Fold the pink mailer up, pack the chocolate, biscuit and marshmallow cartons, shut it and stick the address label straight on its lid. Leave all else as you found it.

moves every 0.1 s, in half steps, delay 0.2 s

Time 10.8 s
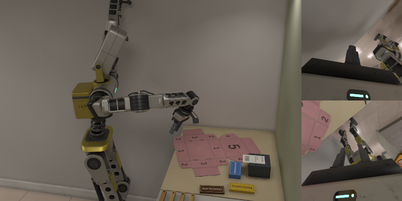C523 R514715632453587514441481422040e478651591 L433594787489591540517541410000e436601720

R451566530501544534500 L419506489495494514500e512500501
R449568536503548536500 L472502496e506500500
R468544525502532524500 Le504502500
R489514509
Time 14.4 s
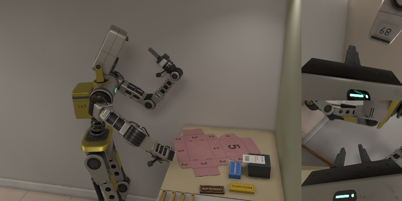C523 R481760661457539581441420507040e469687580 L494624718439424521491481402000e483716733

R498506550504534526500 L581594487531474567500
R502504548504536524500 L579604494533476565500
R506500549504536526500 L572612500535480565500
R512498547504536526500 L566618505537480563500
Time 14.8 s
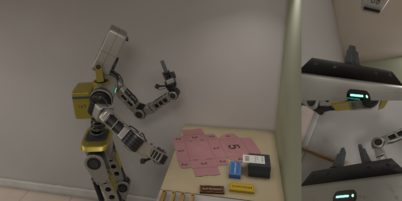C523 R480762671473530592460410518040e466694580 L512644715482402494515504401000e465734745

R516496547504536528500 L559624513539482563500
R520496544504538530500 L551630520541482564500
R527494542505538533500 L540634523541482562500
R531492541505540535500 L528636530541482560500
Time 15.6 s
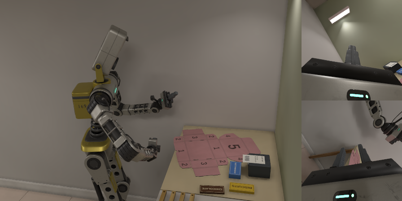C523 R492760690519522596521404518040e458708582 L528700725570448451504572430000e423737779

R571498514503552556500 L466574527533484535500
R578502502503552556500 L461552515526484524500
R585504493505552557500e464562543 L461540507519484518500
R594506482505552557500e478556550 L465536505513480517500
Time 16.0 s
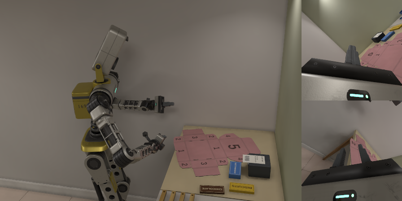C523 R507759694542533585562422500040e451719587 L521717731586482452490586450000e408730788

R602508474503552556500 L471546512512472519500
R609508469503552556500 L478570522520464526500
R611506465504550554500 L482594527531462535500
R603502468502546548500 L481614514541468543500e469516419
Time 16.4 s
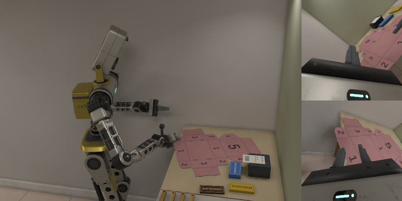C523 R529761689553551567583455469040e452728598 L515729734595501470486590458000e395732776

R588500477502540544500 L472626494546480552500e489516439
R573498486503534538500 L461624465545498558500e512516473
R559496493501528534500 L455612442541514558500e532516499
R542494499502520528500 L452590430534526551500e541516509
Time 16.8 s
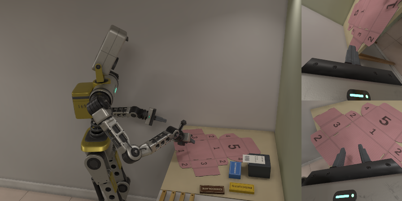C523 R548761684551568553580484443040e464726610 L509754733590542491457589484000e392735763

R528494504502514522500 L453564434525530540500e539514511
R516496503501510514500 L464540451516526527500e529510508
R508496503499506508500 L478522470509516515500e520506506
L491508485501508506500e510504503
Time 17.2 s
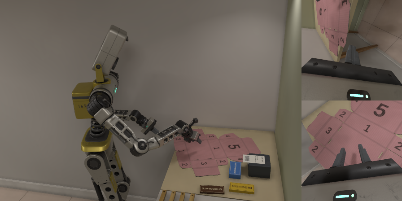C523 R555760685544576548574499433040e471722617 L500769720572569487432573511000e399738765

L498502496500502502500e504502500
hold
hold
R502514500 L502510500
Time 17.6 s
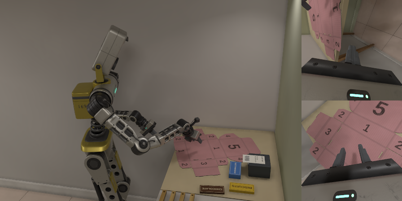C523 R555760685544577547574500432040e472722617 L499770718569571486431571515000e400738765

R502530500 L502524500
R500550502 L502538502
R500562500 L502548502
R500558500 L504554502
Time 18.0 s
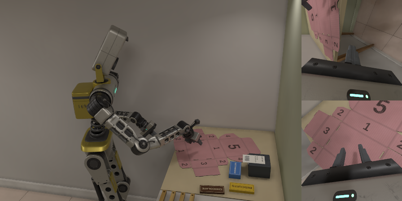C523 R556766685544577547574499432040e471723619 L499775718569571486431571514000e400738765

R500542500 L504552502
R500528500 L502542502
R498518500500502502500 L502528500
R488512505498504506500 L500514500
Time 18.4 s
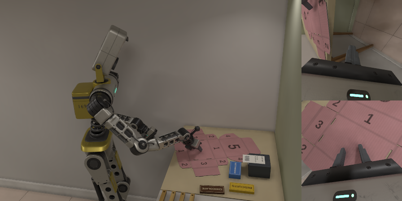C523 R556775685544576547574500432040e470725622 L500785718569571486431571514000e401739764

R473512510491506511500
R454514518485510517500
R440514523482514523500
R434514527480518526500
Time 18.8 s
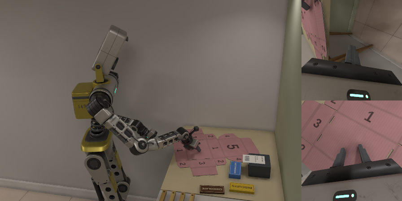C523 R551775687542581541571500429040e470726623 L500787718569571486431571514000e401739764

R434514525480518526500 L502500500
R434514525480518526500
R436514525480516526500
R446514520484514521500
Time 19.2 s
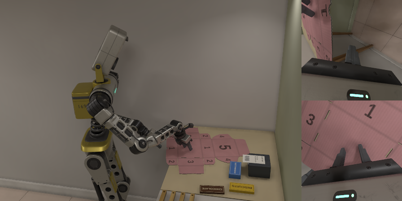C523 R538776693531592524561500421040e469727629 L500787718569571486431571514000e401739764

R461514513489510515500
R478512504
R490512499498502506500
hold
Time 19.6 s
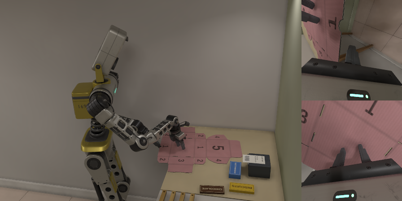C523 R530776696523596515555500417040e469727634 L500787718569571486431571514000e401739764

hold
Le505498508
Le518498528
Le531496543
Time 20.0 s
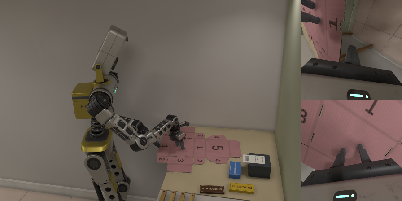C523 R530776696523596515555500416040e470727634 L500787718569571486431571515000e401739765

Le536494547
R498506498 L502500496e531496533
R498496498 L501500488e517502507
R508486499500492502500 L502500478500498500500
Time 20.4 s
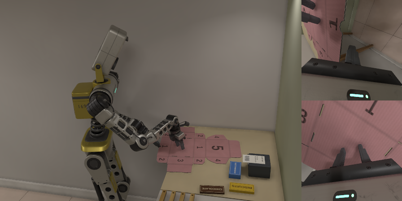C523 R530776696522596515555500416040e470727634 L500787718569571486431571514000e408738773

R528480500500478500500 L503498468500496500500
R542486501500466500500 L501498464500494500500
R548494502500462500500 L500500470e508508475
R546504500500464500500 L501500482500498500500e513504491
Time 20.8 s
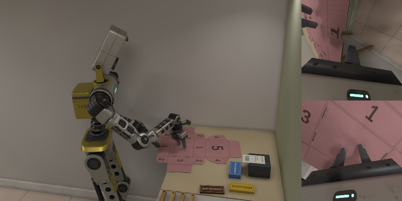C523 R535774696519597517567500425040e474723635 L500787712570571487431571512000e409740767

R538514501500470498500
R526520500500478498500 L500494498
R512520499 L502480498
R504516500500496500500 L510462499
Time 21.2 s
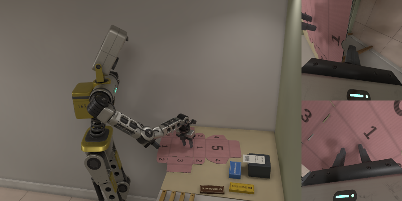C523 R543776696515597521582500442040e479717639 L501786710570571488430571512000e410741766

L518442498
L531430495
L545428492
L557436491
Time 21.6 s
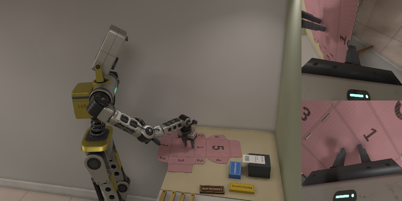C523 R545776696516596522583499444039e479717640 L503776709569571488430570512000e413741766

L569450490
L575470488
L575494486
L563510489
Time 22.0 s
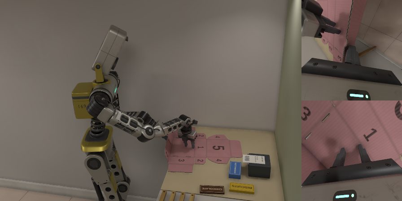C523 R545776696516596522583500444039e479717640 L515766707569571488430570512000e426743762

L545512492
L522504496
L502488500
L482470504500500502500
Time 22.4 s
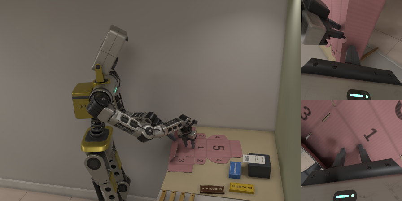C523 R544776696516596522583500444040e479717640 L524768706569571488430570512000e433743759

L465452509499500508500
L467446511500500522500
L485452513501502542500
R494506496 L507466511502502552529
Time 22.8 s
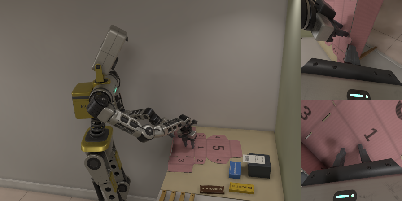C523 R544776697516596522583500444040e479717640 L518759707564576488425565512000e433743759

R495488490 L524482506504502554500e601480446
R494468473502500502540 L534494501504502548540e595472446
R494450447512498503540 L539500495505504541528
R494448425518494505540 L539514495505502535537
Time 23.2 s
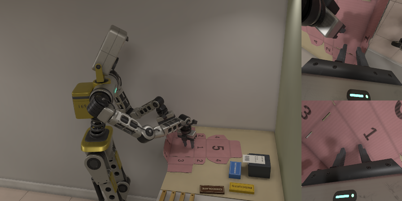C523 R543774695515596522583500444040e479717639 L521754709535593489408536513044e449741752

R497450415522492506527 L541534493507500533500
R497452415522492506500 L535558491510502529500
R493456413521492508500 L521580490512502521500
R491458413523490508500 L509584493511500513500
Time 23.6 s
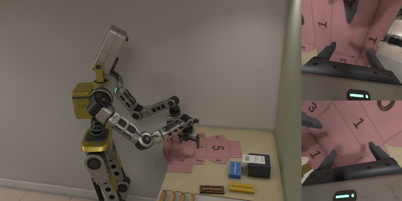C523 R543763679510593535585510448100e477719623 L530759707509599493402510516093e465734744

R489464411525490508500 L502568496508500505500
R485472410529490508500 L500548500
R479484412531488509500 L500534500
R475494416531488509500 L500520500
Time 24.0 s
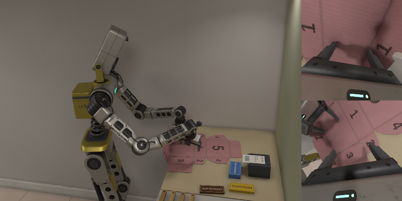C523 R540754658501584555587526459100e471717606 L531776706500600500401500517093e469731740

R472502421531488509500
R476506432527490508500 L496516498
R482504448522492506500 L495516492500502502500
R489502469514494505500 L492516481500506502500
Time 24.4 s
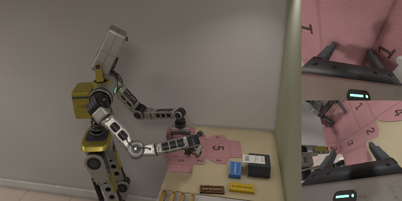C523 R534753641491569572588539474100e467717599 L532776706501600500401501517093e469731740

R497502488 L489516469500510502500
L489518465500512502500
R502502500500500500500 L488518473500510502500
L489518483
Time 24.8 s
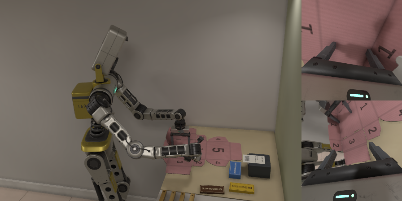C523 R533754637488564576588542479100e468716598 L531776700501600500403501523093e469730737

hold
hold
hold
hold
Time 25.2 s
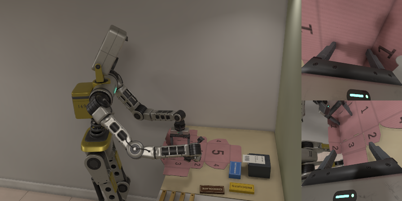C523 R533754637488564576588542479100e468716598 L530776698501600500403501525093e469730736

hold
R504502500
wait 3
L496516502498502496500
L496514502497502490500
L498512502494500479500
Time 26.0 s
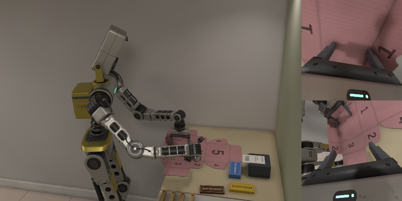C523 R533754637488564576588542479100e468716598 L530776698501600500403501525093e469730736

L498510502492500471500
L498508502491500467500
L498508502491500467500
L498510502491500467500
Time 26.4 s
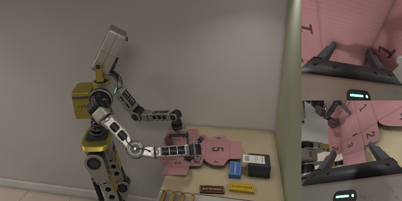C523 R533754637488564576588542479100e468716598 L530775698514599496404514525093e464734740

R502504500 L500510502491500469500e446526526
R506514504 L500510500492500475500
R509526513 L502512500494500481500
R517530534 L502514500
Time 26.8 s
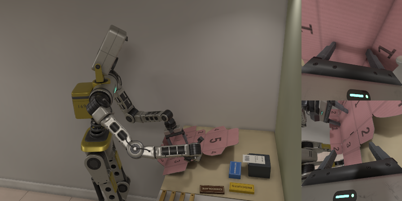C523 R533754637488564576588542479100e468716598 L529774698536593490410537524093e454739746

R522530552498502502500
R525522562
R523512564
R519496564
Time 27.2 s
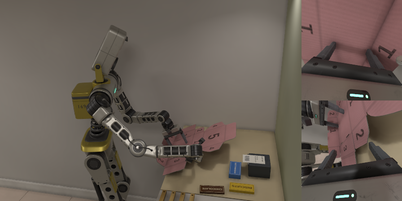C523 R536760645488564576588542478100e472717606 L529773698543590488413544523093e450741747

R513488559
R508486547
R505490535
R504498520500498498500 L504518500502500504500
